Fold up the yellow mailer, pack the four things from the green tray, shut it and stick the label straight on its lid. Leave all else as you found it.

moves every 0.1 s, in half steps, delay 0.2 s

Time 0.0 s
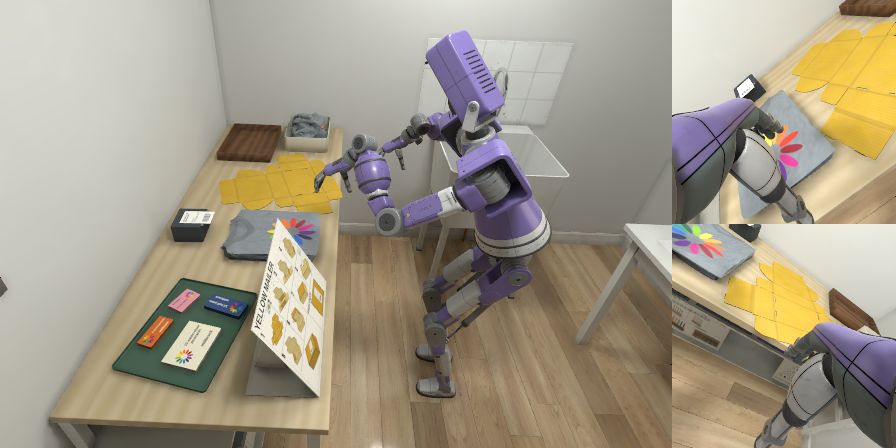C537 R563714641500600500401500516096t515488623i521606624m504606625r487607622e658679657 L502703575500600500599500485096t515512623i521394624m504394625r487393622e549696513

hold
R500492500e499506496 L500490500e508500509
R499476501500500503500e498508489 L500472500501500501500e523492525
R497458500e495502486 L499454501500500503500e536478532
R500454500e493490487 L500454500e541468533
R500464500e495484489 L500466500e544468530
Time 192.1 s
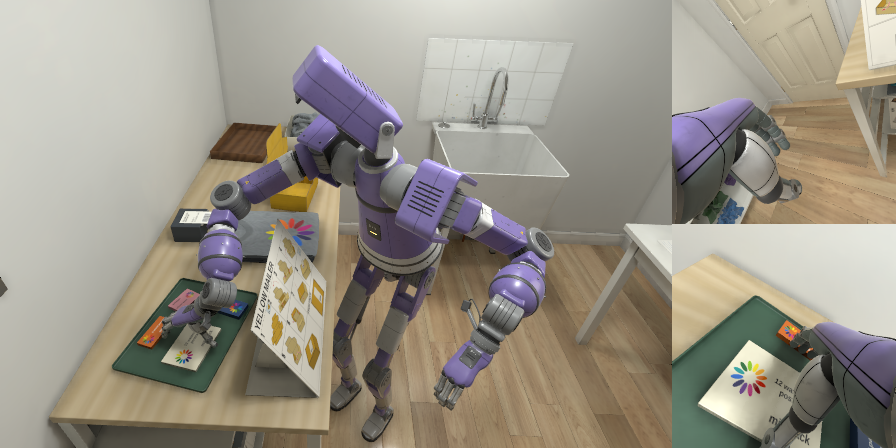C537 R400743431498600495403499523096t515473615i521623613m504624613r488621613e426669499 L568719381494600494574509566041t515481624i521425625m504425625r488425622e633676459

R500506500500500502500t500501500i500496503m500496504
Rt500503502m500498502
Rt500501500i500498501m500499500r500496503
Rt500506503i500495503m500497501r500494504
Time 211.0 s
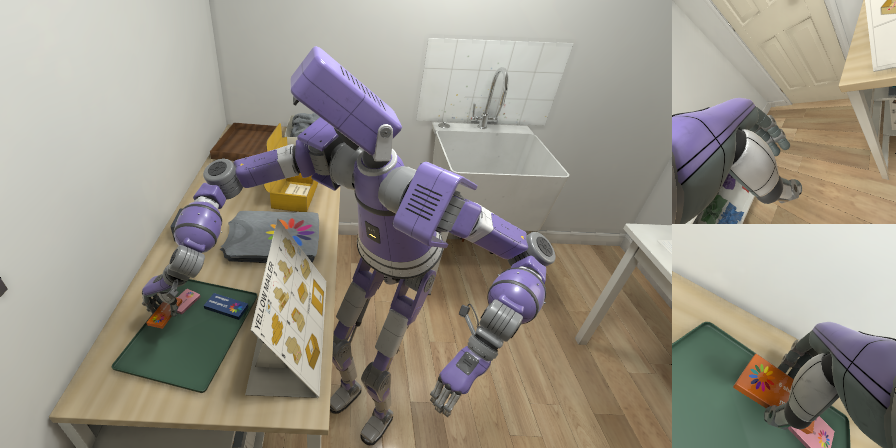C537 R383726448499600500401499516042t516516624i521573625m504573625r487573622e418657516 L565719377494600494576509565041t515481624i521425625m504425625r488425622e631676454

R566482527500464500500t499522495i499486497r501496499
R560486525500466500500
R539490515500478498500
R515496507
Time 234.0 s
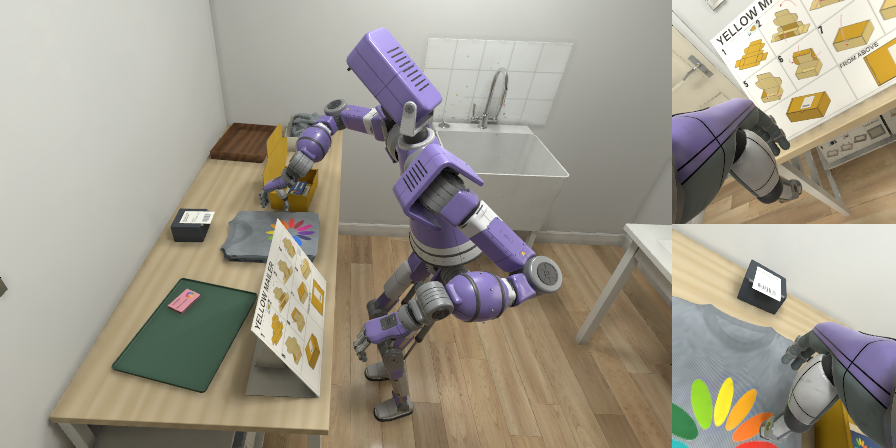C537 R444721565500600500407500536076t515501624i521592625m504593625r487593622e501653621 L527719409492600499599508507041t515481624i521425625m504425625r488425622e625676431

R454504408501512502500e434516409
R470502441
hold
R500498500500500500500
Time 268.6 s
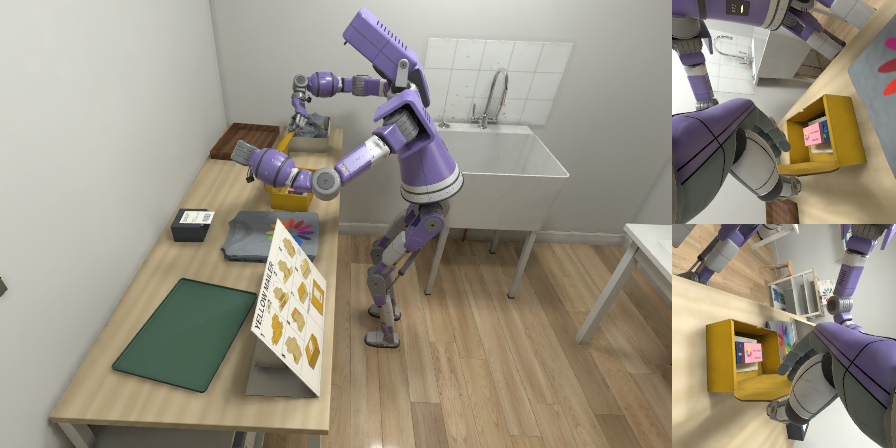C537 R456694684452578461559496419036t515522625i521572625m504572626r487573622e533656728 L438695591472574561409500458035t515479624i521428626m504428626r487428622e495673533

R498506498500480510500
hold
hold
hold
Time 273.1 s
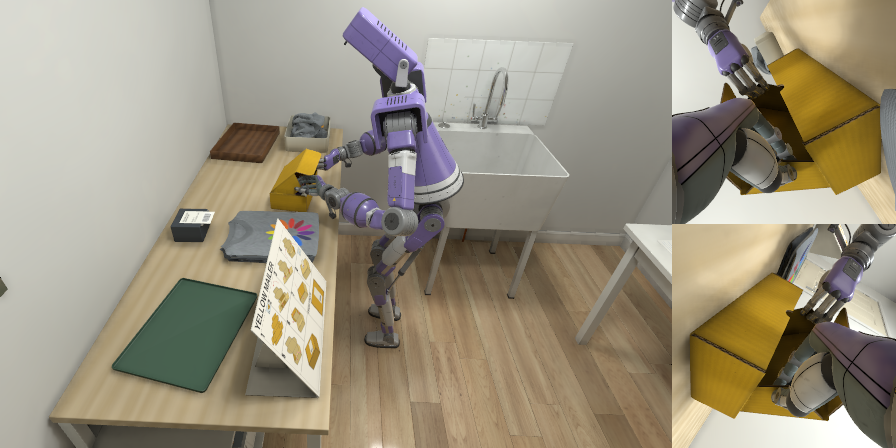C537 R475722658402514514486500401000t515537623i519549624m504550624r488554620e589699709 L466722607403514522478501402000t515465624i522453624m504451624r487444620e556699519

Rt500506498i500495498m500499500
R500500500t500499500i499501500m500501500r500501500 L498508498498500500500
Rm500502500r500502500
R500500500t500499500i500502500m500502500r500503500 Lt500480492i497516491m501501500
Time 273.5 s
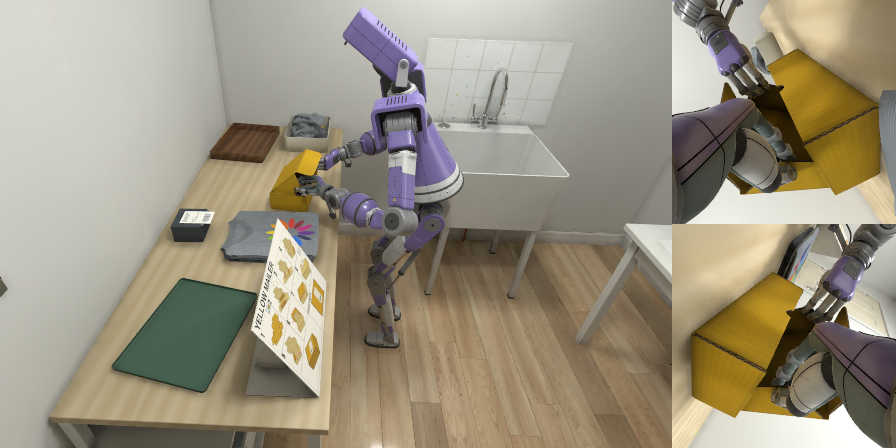C537 R475723658402514514486500401000t516535623i521549624m504550625r488554620e590699709 L466722607403514522478501402000t515465624i522453624m504451624r487444620e556699519

Rt500499500i500503500m500503500r500503500
hold
hold
Rt499498499i499502500m500502500r500501500
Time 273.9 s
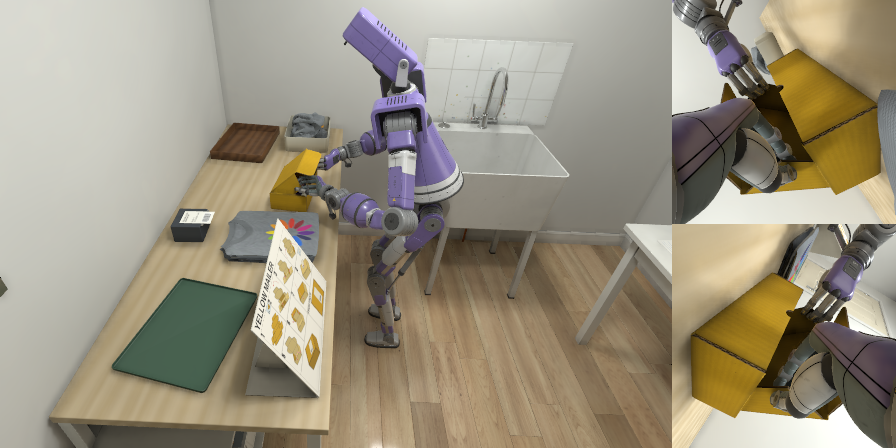C537 R475722658402514514486500401004t516533624i520552624m504553624r488557620e590699709 L466722607403513522478501402000t515465624i521453624m505451624r487444620e556699519

Rt499493500i500509501m500509501r500505501
R504500501t499497501i501507501m500506501r500503501
R526500499t500496501i501508501m500508501r500505501
R549498502500500498500t500499500i501505500r500504500 Li498517491
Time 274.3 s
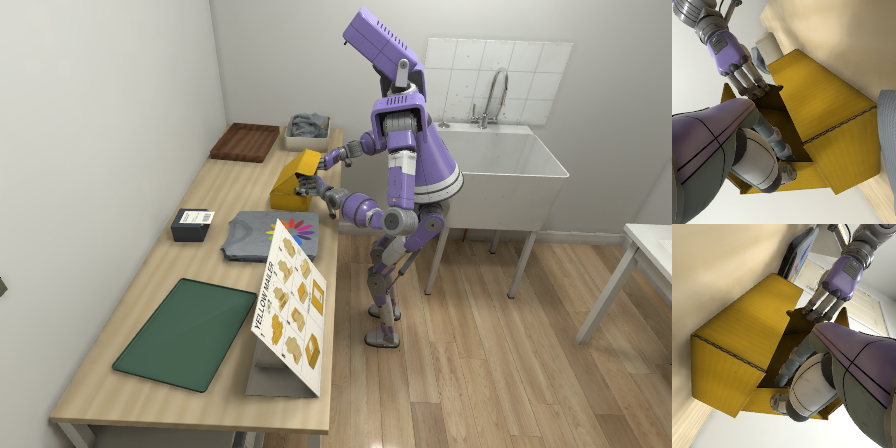C537 R476722658402514514486500401016t515528624i519559625m504560625r488561621e590698709 L466722607403513522478501402000t515465624i521453624m505451624r487444620e555699519

R547496524493502493500t500499500i501505500m500505500r500505500
R529492550485502484500t500501500r500503500
R506486558480506477500t500497500i500505500m500504499r500504500 Li498518490
R493476552479508473500t500498500i500503500m500502500r500502500
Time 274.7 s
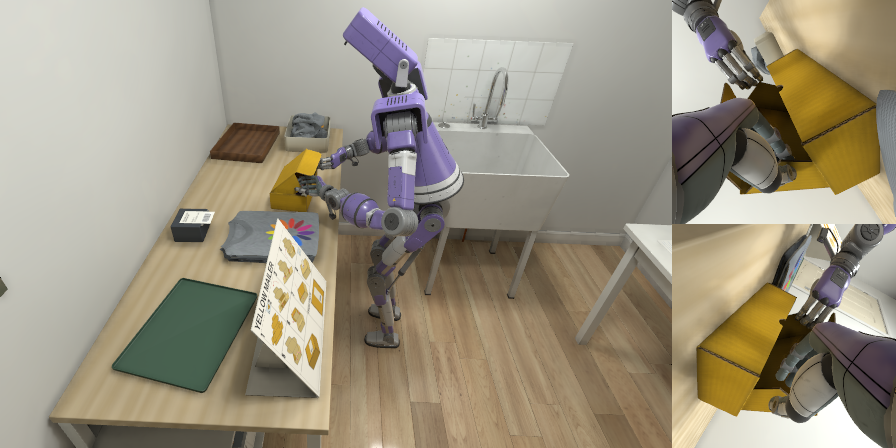C537 R484722662403520514485496401023t515527624i521565625m504565625r488566621e598693712 L466722607403513522478501402000t515465624i520452624m505451624r487444620e555699519

R486468535481512473500t500495500i500505500m500505500r500505500
R483464519485514470500t500498500i500502500m500503500r500503500
R484462511487516470500t500495500i500505500m500506500r500506500
R482458511487516470500t500498500i500502500m500502500r500502500e432432553
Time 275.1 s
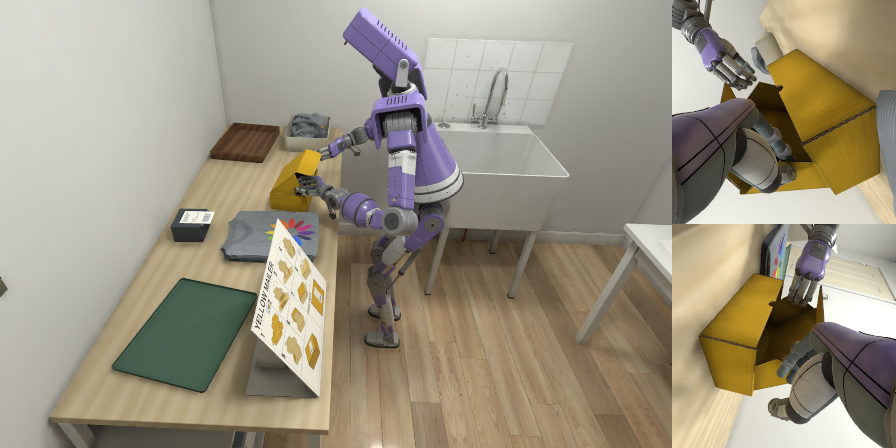C537 R482717670410541517475486404031t515524624i521570625m504570625r488570621e591681726 L466722607403513522478501402000t515465624i521453624m505451624r487444620e555699519

R482460511487514470500t500494500i500506500m500505500r500505500e437436544
R480460514486514468500t500497500i500502500m500502500r500502500
R482462511486516468500t500494500i500506500m500506500r500506500 Lt501481493i498519490m500501500
R481460509487516470500t500498500i500502500m500502500r500502500
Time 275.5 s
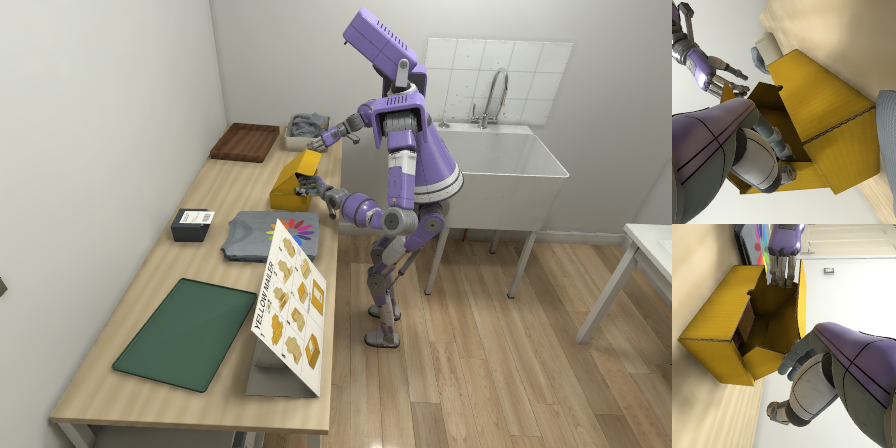C537 R479709673424561521462484409041t515519624i521575625m504575625r488575621e578668735 L466722607403513522478501402000t515465624i521453624m505451624r487444620e556699519

R480464503485516470500t500494500i500506500m500506500r500506500
R481468497485514470500t500498500i500502500m500502500r500502500
R482472489482514469500t500494500i500505500m500505500r500505500
R485476482483514471500t500498500i500501500m500501500r500501500
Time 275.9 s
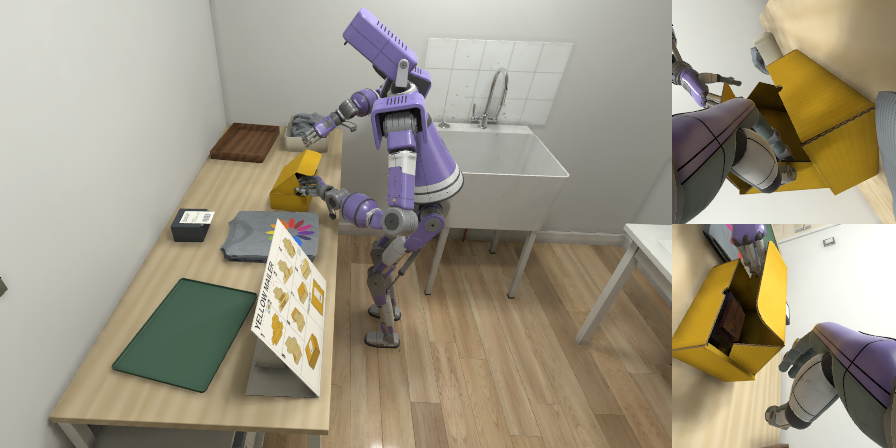C537 R476702674442578522448485416050t515514624i521580625m504580625r488580621e568665736 L466722607403513522478501402000t515465624i520453624m505450625r487444620e556699519

R487480474481516473500t500495500i500504500m500504500r500504500
R488484466479516475500t500499500i500502500m500501500r500502500
R487488460479518473500t500496500i500504500m500504500r500504500
R488490457479516473500t500499500i500501500m500502500r500501500
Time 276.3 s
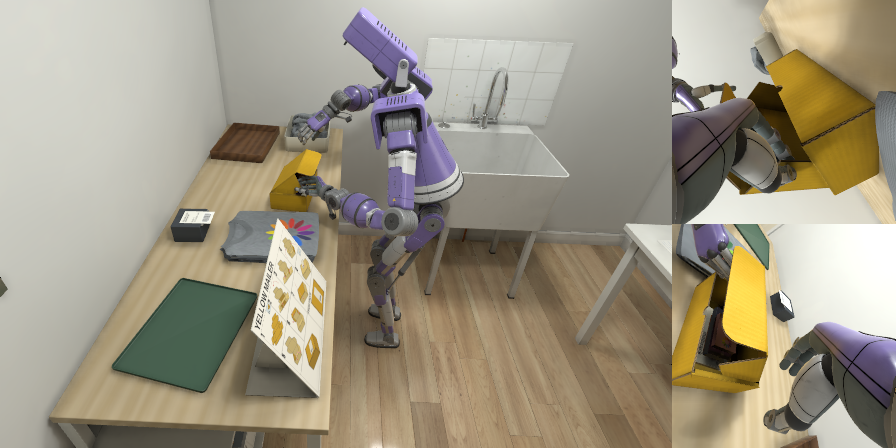C537 R474698669461591516436486424058t515510624i521583625m504583625r488584621e558669733 L466722607403513522478501402000t515465624i520453624m505450625r487444620e556699519

R488492457479516473500t500496500i500504500m500504500r500504500
R490492457479516473500t500498500i500501500m500501500r500501500
R490494455481516473500t500496500i500504500m500504500r500504500
R490496455481518475500t501498500i500501500m500501500r500501500
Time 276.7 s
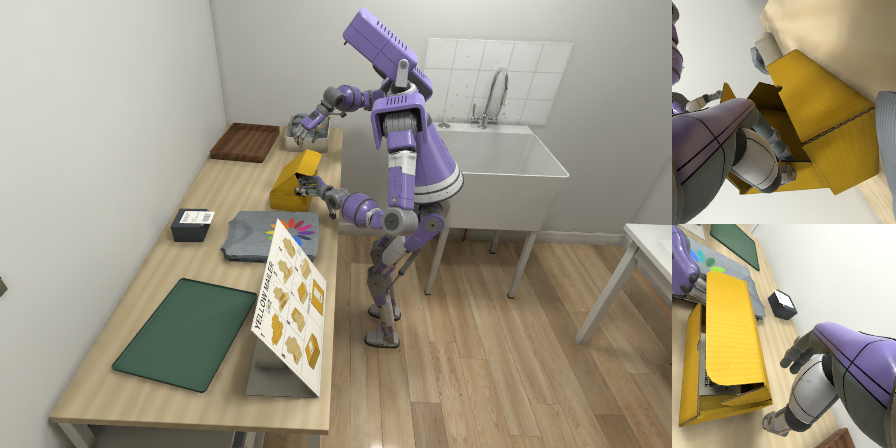C537 R472697659481598505425489434064t514508624i521586625m504586625r488587621e546675727 L466722607403513521478501402000t515465624i520453624m505450625r487444620e556699519

R490502445487524482500t501497500i500503500m500503500r500503500 Lm499500500
R494512430492528487500
R495518416499532492500t500499500
R497522413501534496500
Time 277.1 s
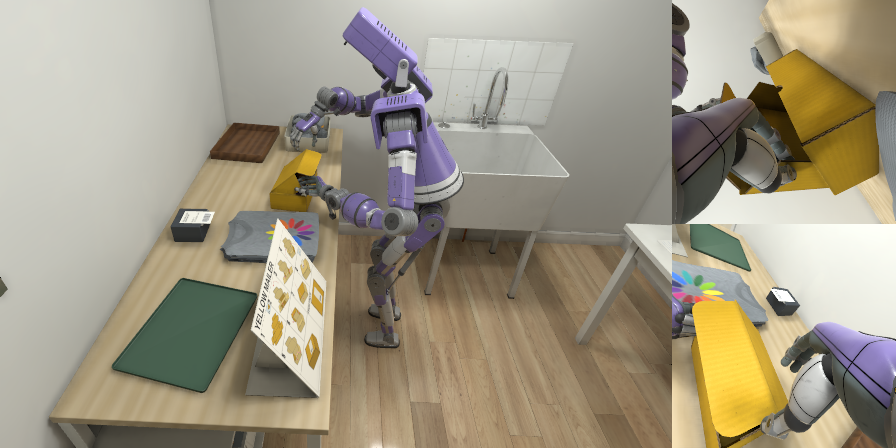C537 R471697648495600497415494448069t515505624i521589625m504589625r487589622e535680718 L466722607403513521478501402000t515465624i520453624m504450625r487444620e556699519

R497526423503526495500
R497528440503516493500 Lt501485495i499515492
R498520468503506495500 Lt500494498i500506497
R500508488 L500504498t500501500i500499500
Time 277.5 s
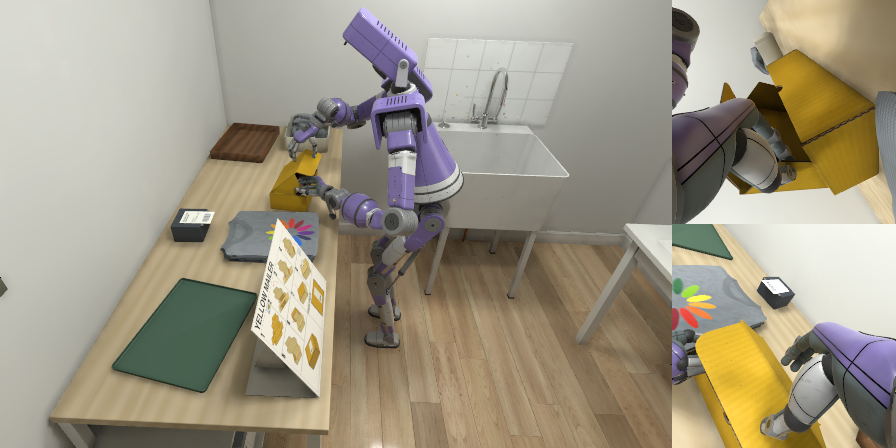C537 R471703632499600499406499465070t515504624i521589625m504589625r487590622e525687702 L466722607403513522478501402000t515465624i520453624m504450625r487444620e556699519

Lt500501500m500498500r500498500
R498500500 L504502497t500502500i500499500m500497500r500497500
L527500489t500502500i500498500m500497500r500497500
L549498477500498498500r500498500
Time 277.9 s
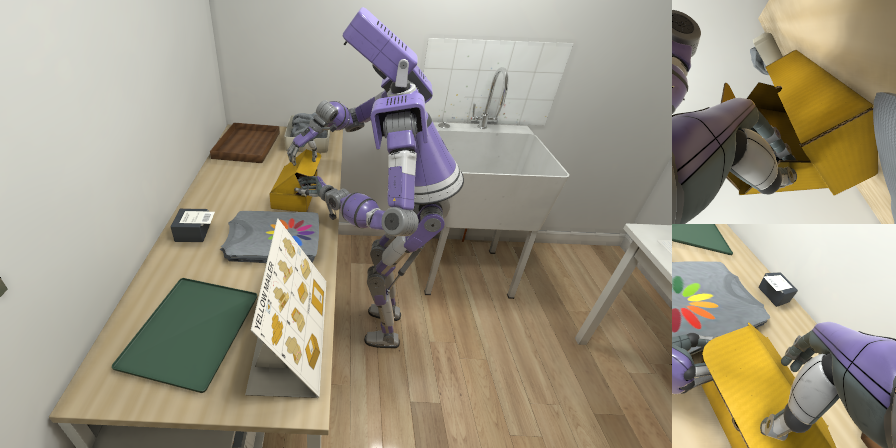C537 R471704631500600500406500465070t515504624i521589625m504589625r487590622e524687701 L467722606403514521478500402003t514467624i520450625m504448625r487442620e556699519

L537494455506496489500t500507500i500485501m500489500r500492501
L505490438512494476500t501502500i500491500m500494500r500497501
L482488442511490470500t501506500i500489500m500490500r500492501
L475484462508486466500t501502500i500497499m500496500r500496500
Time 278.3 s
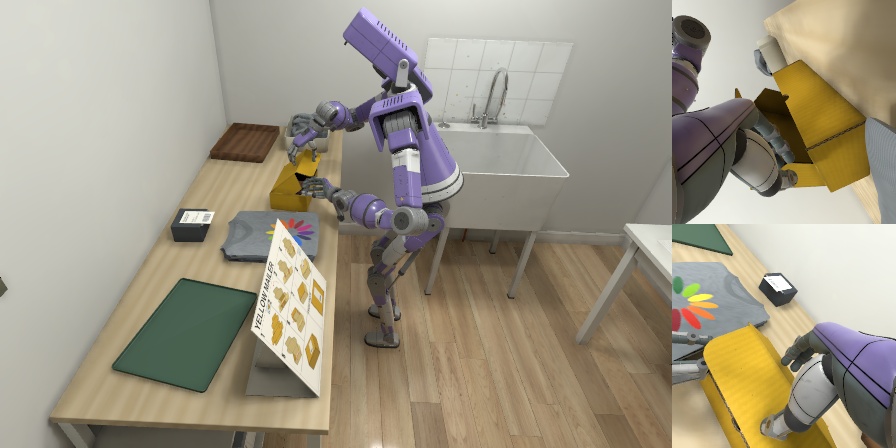C537 R471703631500600500406500465070t515504624i521589625m504589625r487590622e524687701 L473722598404521520481506402017t514472624i521440625m504440625r487436621e562693512

L474482480506484466500t500507500i500493500m500492500r500492500
L476480490504482467500t500502500i500497500m500497500r500497500e513534536
L477480494502482467500t500503500i500495500m500495500r500497500e507546550
L475480496502482465500i500496500m500497500e493546552
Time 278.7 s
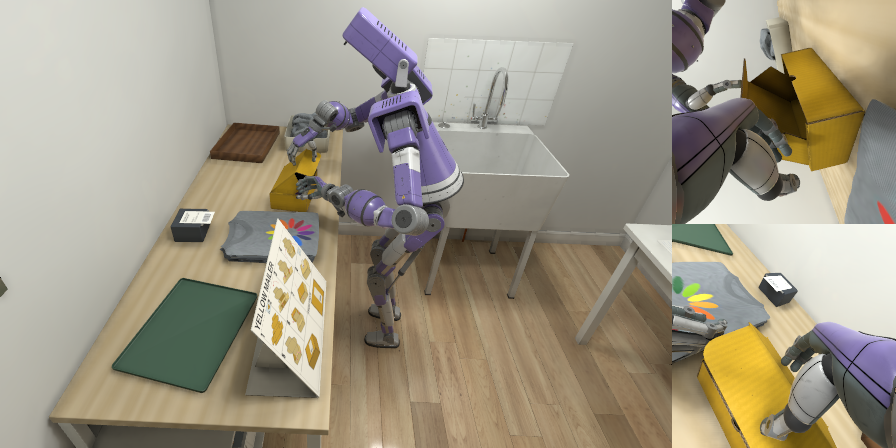C537 R471704631500600500406500465070t515504624i521589625m504589625r487590622e524687701 L468719592410543511494514401028t515476624i521433625m504433625r487429621e563694513

L473482497502482465500
R500500500 L473480497502482465500m500498500
L473482497500482465500i500499500
L471482497500482467500t500502500i500498500m500498500r500499500
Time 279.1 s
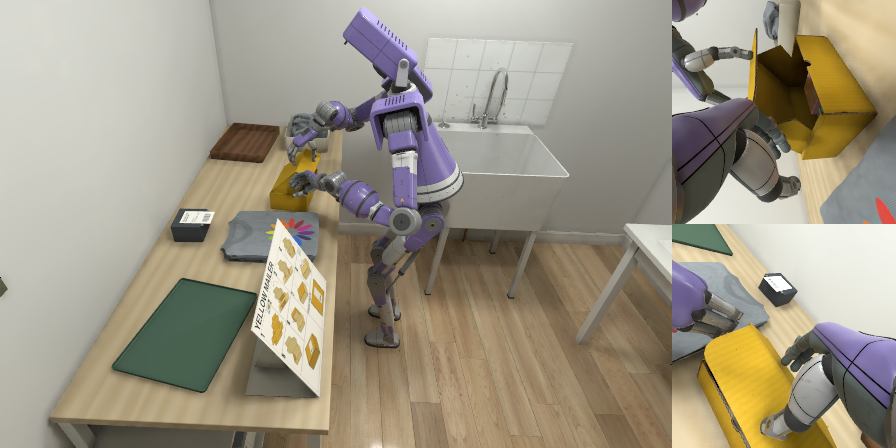C537 R471704631500600500406500465070t515504624i521589625m504589625r487590622e524687701 L463716591423564502510515402032t515477624i521430625m504430625r487428621e558702523

L472484501502482465500
L470486503502482465500
L462486505504488463500
L453488508508496462500e404492529
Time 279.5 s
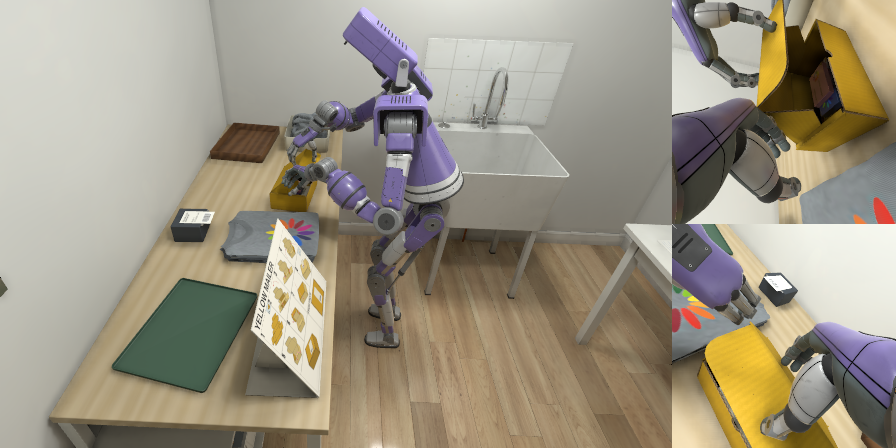C537 R471704631500600500406500465070t515504624i521589625m504589625r487590622e524687701 L458713591441580494526511404036t515479624i521428625m503428625r487427621e544705530

L447488511510500462500e402484531
L448492515510502464500e409480534
L446492518510502464500
L447498522510502464500
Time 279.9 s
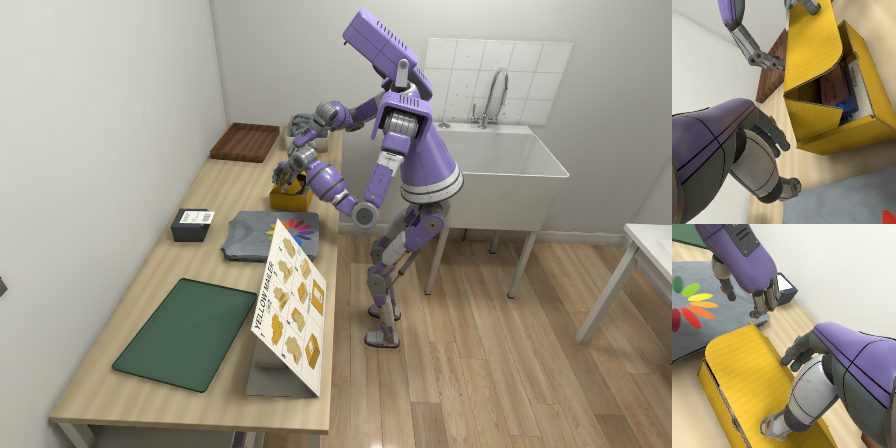C537 R471704631500600500406500465070t515504624i521589625m504589625r487590622e524687701 L448711593465594498530509405036t515479624i521428625m504428625r487427621e524702536

L448500525508504466500
L449504533509508468500
L452512551510518478500
L455522567514528485500
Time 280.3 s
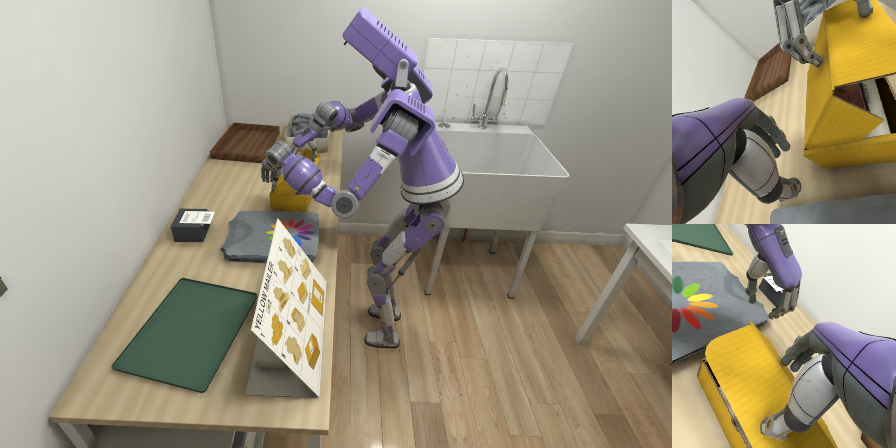C537 R471704631500600500406500465070t515504624i521589625m504589625r487590622e524687701 L438712600492600506527508404036t515479624i521428625m504428625r487427621e508696545

L460530574515532491500
L465532577515532491500
L482536582513526496500
L500542591513520502500
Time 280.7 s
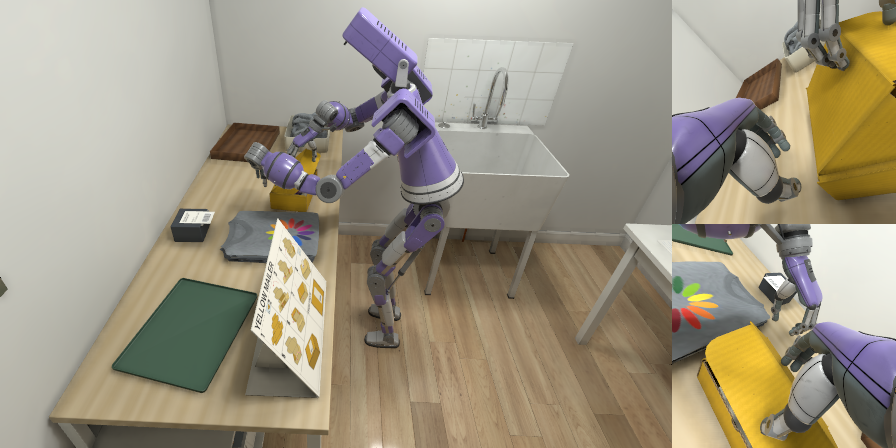C537 R471704631500600500406500465070t515504624i521589625m504589625r487590622e524687701 L431717614501599516508515402036t515479624i521428625m504428625r487427621e496688559

L517548598513516506500
L521544594511512506500
L517532564507508505500
L506512525
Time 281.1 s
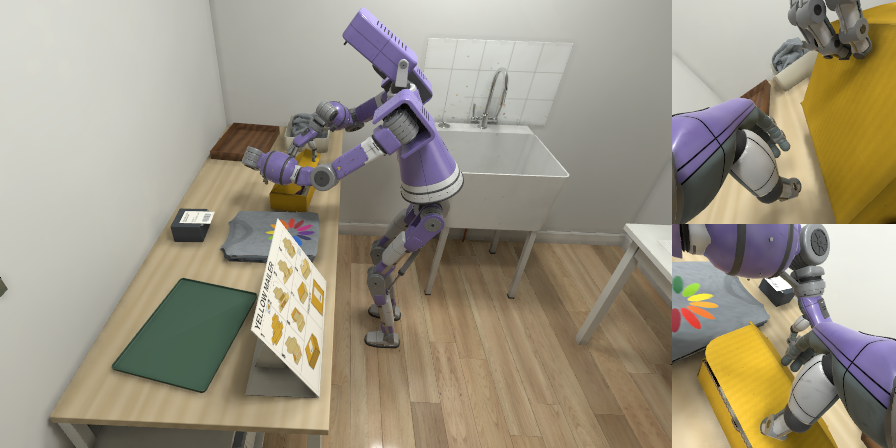C537 R471704631500600500406500465070t515504624i521589625m504589625r487590622e524687701 L433726634502597524495524403036t515479624i521428625m504428625r487427621e494687572

hold
hold
hold
hold
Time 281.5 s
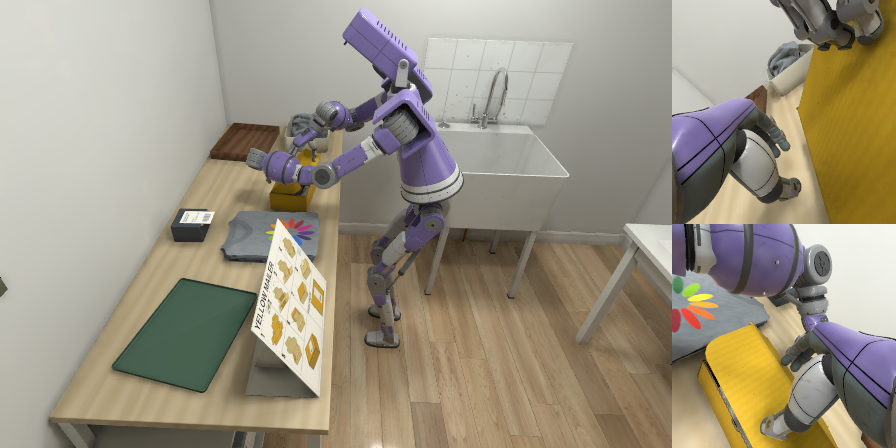C537 R471704631500600500406500465070t515504624i521589625m504589625r487590622e524687701 L433727637501597525493525403036t515479624i521428625m504428625r487427621e495687574

L514526498
R500502500498500502500 L526546495
R504510501496500511500 L521540494
R511518502492500524500 L508514499502500500500
R513524502489500530500
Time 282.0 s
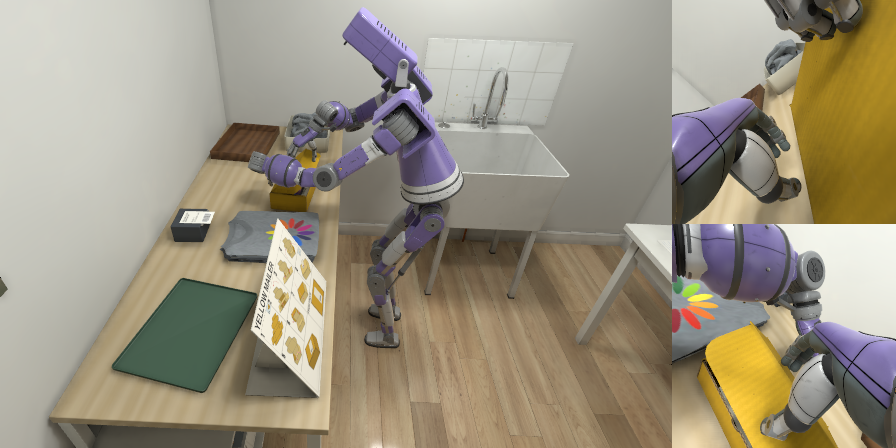C537 R471704631498600499406498465070t515504624i521589625m504589625r487590622e526688702 L437733637501597525493525403036t515479624i521428625m504428625r487427621e498691573

R509528503487500531500
R496532503488500526500
R485538505492500522500e550514518
R476536504496500511500i500499500e522504508
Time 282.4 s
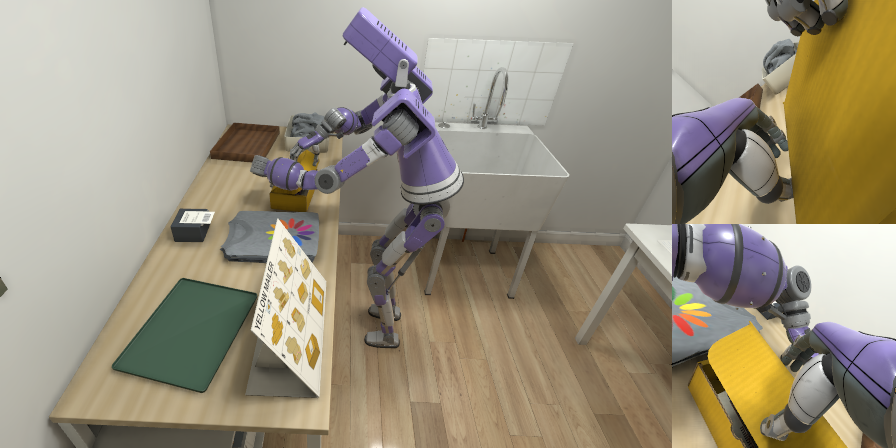C537 R472708631479597492409477466071t515504624i521590625m504589625r487590622e538693707 L437734637502597526494526404036t515479624i521428625m504428625r487427621e498691573

R470528505502500498500
R474520503503500493500t500502501
R482514501501500494500
R498518500500500500500t499503501
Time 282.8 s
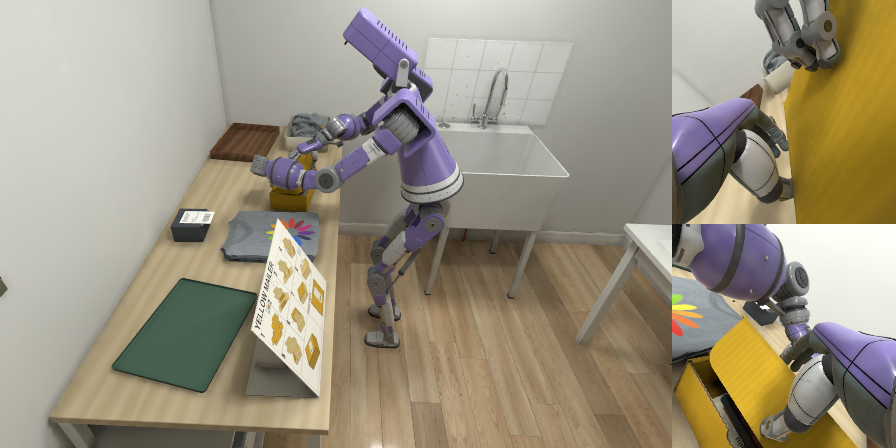C537 R467714632474596491410473467072t516502624i521589625m504589625r487590622e539693707 L437734637502597526494526404036t515479624i521428625m504428625r487427621e498691573

R508522501497500509500t499504500 Lt500500501
R516526499496500511500t499505500i500496500m500498500r500495500
R516526499497500507500t499507500i500494500r500493500 Lt501499501
R512522498503500491500i500492501m500497500
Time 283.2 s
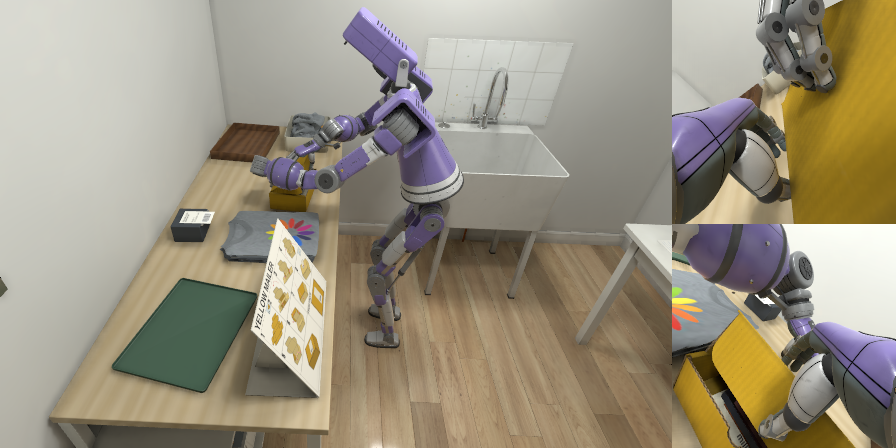C537 R467718632473596490410471467073t516502625i521590625m504589625r487590622e543695707 L437734637502597526493526404037t514479624i521428625m504428625r487427621e498691573

R510518498510500476500i500492501
R506516497514500467500
R506520497514498463500
R506524497514498463500t499505500i500493500m500498500r500498500
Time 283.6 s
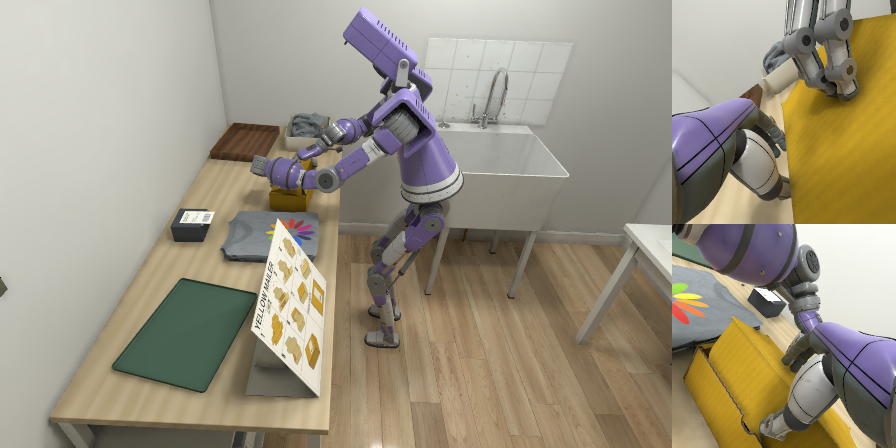C537 R469721631480598493408479467068t516505625i521589625m504588625r488583622e539695705 L437734636502597526493526404036t515479625i521428625m504428625r487427621e498691573

R504526497512500465500t499503500i500495500 Lt501500499
R502520498508500478500t499502500r500498500
R502508498504500489500t500496500i500504500m500502500r500507500
R502502500t500495500i500506500m500504500r500509500
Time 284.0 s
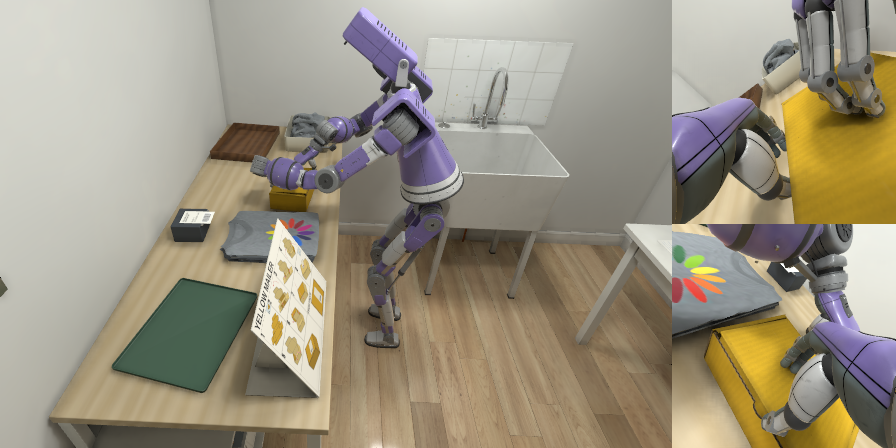C537 R471726631505600501406505466061t515509625i521584625m504586625r488582622e532693701 L437734637502597526493526404035t515478624i521428625m504428625r487427621e498691573

Ri500506500m500504501
R498496502t500499500i500501500m501501501r500499500 L498496498500498500500i500501500
R495470515498496502500t500507500i500496500m500498500r500497500 L484470489500492500500t500496500m501501500
R487442533497492507500t501515500i500490500m500495500r500492500 L473442476500484500500t500490498i500504499m501503499r500502500
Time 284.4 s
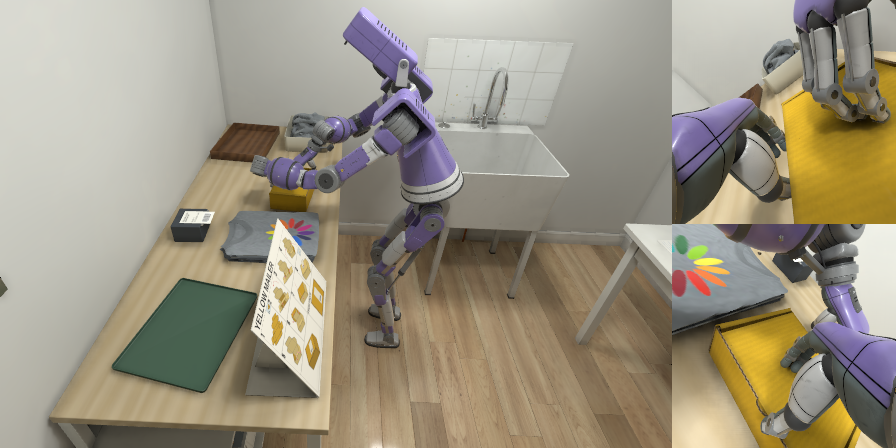C537 R471726631507600502406507466068t515505625i521588626m504588625r488590622e531693700 L437734637502597526493526404036t515478624i521428625m504428625r487427621e498691573

R479440565494486511500t501522498i500487499m500493499e515458564 L478430455500474500500t501483496i500509498m500505498
R471458590491482516500t500499500i500499500m500498500r500499500e539454584 L493436438502466500500t501483496i500510498m500506499r500503500e522520427
R470470605489478518500t499497500i500498500m500495500r500496500 L502442429502464500500t499507502i500497501m500498501
R468474605491478518500t499499500i500495500m500491500r500491500 L504442428502464500500t499504502i500498501m500500501r500503500
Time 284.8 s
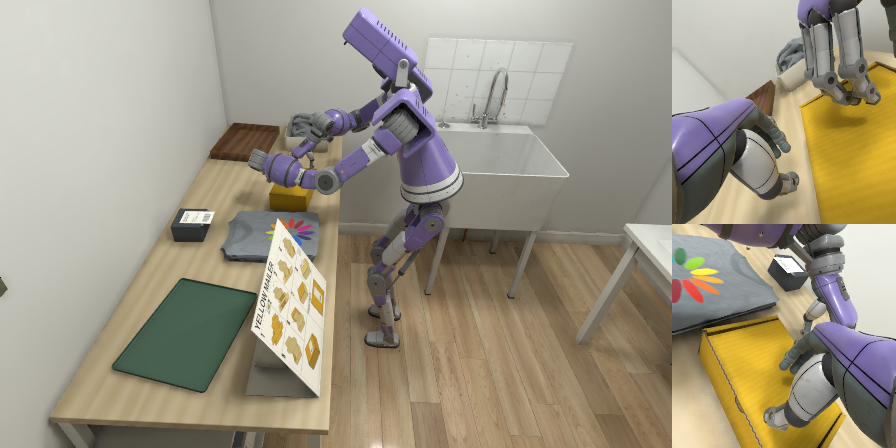C537 R468716640501600500409501459043t516522624i521577625m504583625r488582622e534686712 L433723630498597526507526404018t516466621i521434624m504432624r487429621e500693564

R468474605491478518500t500510500i500488500m500488500r500488500 L502442431502464500500t499511503i500496502m500500501r500501500
R469476601491480516500t500511500i500488500m500488500r500488500 L501444435502466500500t500498500i500501500m500501500r500501500
R481484564494488511500t500511500i500488500m500488500r500488500 L501466459502478500500t501491498i500505499m500503499
R490494526t500510500i500494500m500489500r500493500 Lt500503500i501500500m500500501
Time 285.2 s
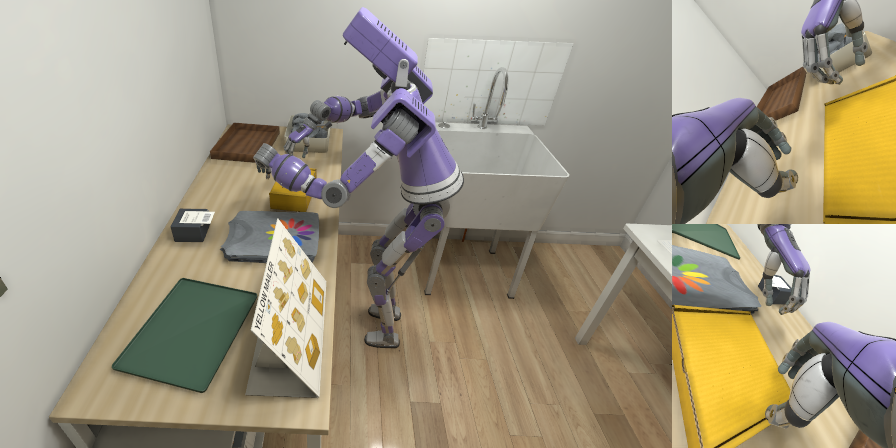C537 R461711662489599492418486445035t515522624i521570625m504573625r488573622e545676726 L433710615491596526532527409023t515471624i521432625m504432625r487432621e506696551

Rt500504500i500495500m500495500r500495500 L500502498t500506501m500500501
Rt500503500m500496500r500496500 Li500497501
Rt500505499i500495499r500497500
Rt500502500i500499500
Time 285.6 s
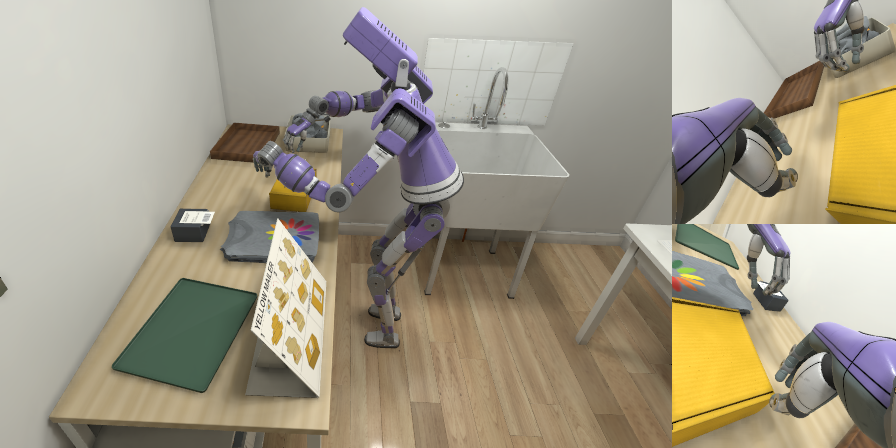C537 R459709667486598490420482442015t515532625i521561626m504562625r488563622e547675727 L433707612489596526538528412024t515472624i521433625m504433626r487432621e506696550

R502500498
Ri500502500 L500500500
hold
hold
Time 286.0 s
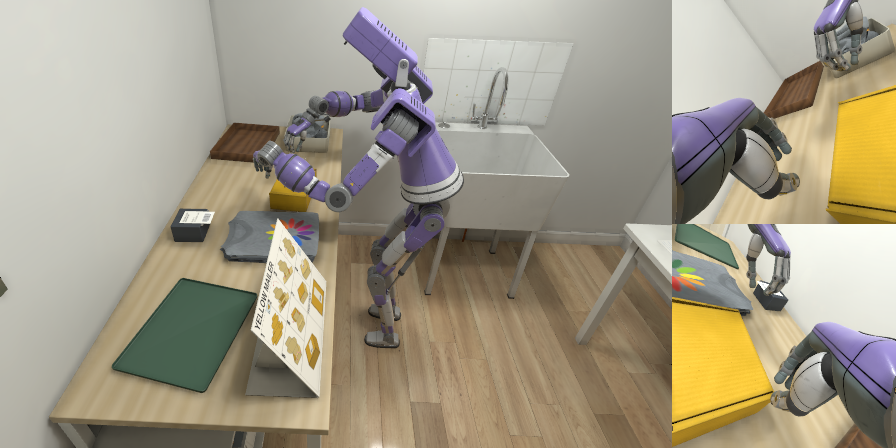C537 R459709667486598490420483442011t515534624i521559625m504560625r488561622e547675727 L433707612489596526538528412026t515473624i521432625m504433626r487432621e506696550

L500500498
L495506495498494498500
L485514486495484495500
L478524478493474493500
L467534465490462492500e503498485
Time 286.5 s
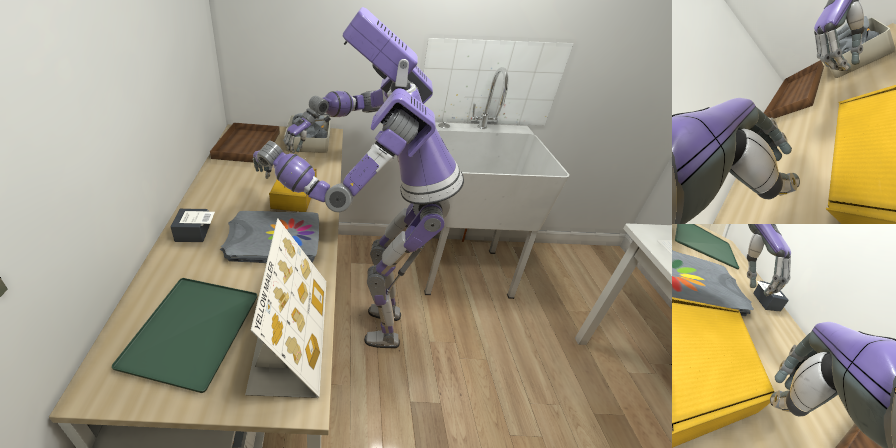C537 R459709667486598490420483442012t515533625i521560625m504560625r488561622e547675727 L432708611489596524540527412026t515473624i521432625m504433626r487432621e507696549

L460540456488454492500e504498479
L451542444487444496500e504498479
L445542432488438500500e509500480
L444538425491434506500e510498478
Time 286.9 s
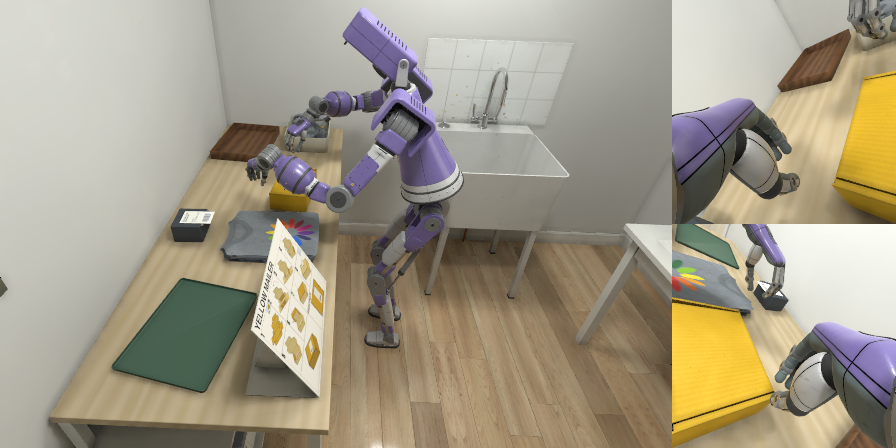C537 R459709667486598490420483442012t515533625i521560625m504560625r488561622e546675727 L425715603490598514565518426026t515473624i521432625m504433626r487432621e507696546

L443532417494432513500e512498474
L444522414496434523500e514498473
L447512416497442529500e514498473
L450500422500450536500e512496474
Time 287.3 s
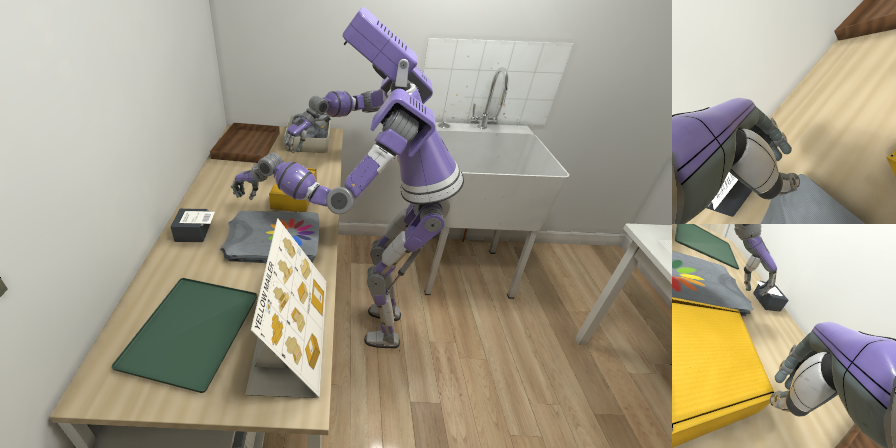C537 R459709667486598490420483442012t515533625i521560625m504560625r488561622e546675727 L413723586480598502591519463026t515473624i521432625m504433626r487432621e509695541

L457494430503458540500e513496471
L466486443505470542500e514496473
L472484456505480542500e512496476
L481482471507490537500e510496478
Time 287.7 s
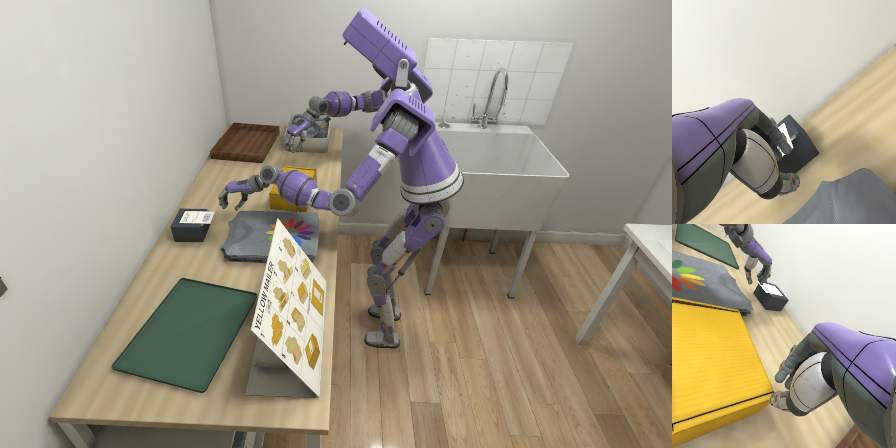C537 R459709667486598490420483442012t515533625i521560625m504560625r488561622e546675727 L402722570457590492590542495026t515473624i521432625m504433626r487432621e511694536

L486486480506498532500e511494480
L492490491507504527500e509494482
L497492496506508521500e509496484
L502498502505508515500e508498486
